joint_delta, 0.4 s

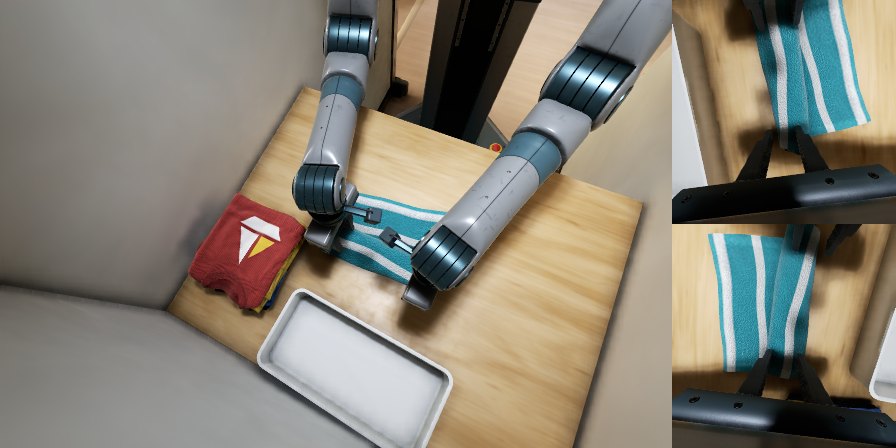R joints 22 0 -10 81 6 -103 -71, 592 -170 53, -1 4 -100, 99 -15 -2, 44. L joints 36 -8 -25 57 11 -94 -73, 639 13 54, -5 -4 -100, -99 15 4, 41. Torso joints 920. Camera 789 -23 812, -27 -21 -94, -31 94 -12

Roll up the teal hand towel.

R526497506412512513492497 L590466516263523571470500
